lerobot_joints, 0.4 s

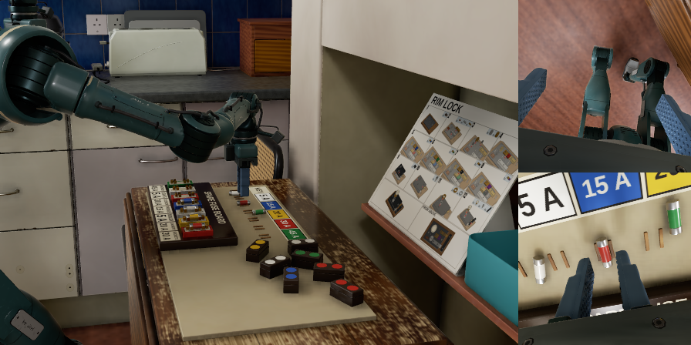R joints 58 39 -54 71 62 -94 63, 550 -313 799, 0 0 -100, -65 -76 0, 24. L joints 121 50 -89 126 -59 98 -102, 311 167 1076, 0 0 -100, 0 -100 0, 110. Torso joints 345. Base. Camera -701 -1288 1294, 77 57 -27, 60 -80 1
{"right_j1.pos": 57.6, "right_j2.pos": 39.3, "right_j3.pos": -54.3, "right_j4.pos": 70.8, "right_j5.pos": 62.4, "right_j6.pos": -94.1, "right_j7.pos": 63.3, "right_grip.pos": 22, "left_j1.pos": 121.1, "left_j2.pos": 49.9, "left_j3.pos": -88.9, "left_j4.pos": 125.7, "left_j5.pos": -58.9, "left_j6.pos": 98.0, "left_j7.pos": -101.7, "left_grip.pos": 100, "t1.pos": 345.2, "forward.pos": 0.0, "left.pos": 0.0, "turn_left.pos": 0.0}

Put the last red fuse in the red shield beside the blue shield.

{"right_j1.pos": 56.4, "right_j2.pos": 38.8, "right_j3.pos": -54.5, "right_j4.pos": 69.5, "right_j5.pos": 61.7, "right_j6.pos": -92.3, "right_j7.pos": 62.7, "right_grip.pos": 22, "left_j1.pos": 121.1, "left_j2.pos": 50.0, "left_j3.pos": -88.9, "left_j4.pos": 125.8, "left_j5.pos": -58.9, "left_j6.pos": 98.0, "left_j7.pos": -101.6, "left_grip.pos": 100, "t1.pos": 345.3, "forward.pos": 0.1, "left.pos": 0.0, "turn_left.pos": 0.0}
